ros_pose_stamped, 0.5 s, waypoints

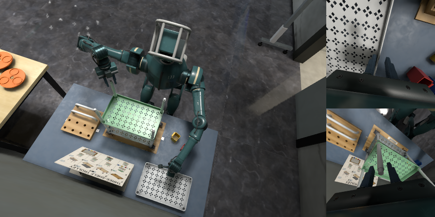R 311 -261 1090, 18 18 -97, -71 71 0, 36. L 624 256 708, 0 -1 -100, -100 1 0, 26. Base. Camera 763 111 1949, -42 -3 -91, -30 95 10
right_pose: {position: {x: 0.3114, y: -0.2605, z: 1.0895}, orientation: {x: -0.379, y: 0.916, z: 0.051, w: 0.120}}
right_gripper: {position: 0.0359}
left_pose: {position: {x: 0.6238, y: 0.2556, z: 0.7078}, orientation: {x: 0.705, y: -0.710, z: 0.002, w: 0.003}}
left_gripper: {position: 0.0255}
base: {forward: 0.0000, left: 0.0000, turn_left: 0.000}

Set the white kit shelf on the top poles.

right_pose: {position: {x: 0.3370, y: -0.2843, z: 1.1359}, orientation: {x: -0.392, y: 0.909, z: 0.044, w: 0.131}}
left_pose: {position: {x: 0.6238, y: 0.2555, z: 0.7077}, orientation: {x: 0.704, y: -0.710, z: 0.002, w: 0.003}}
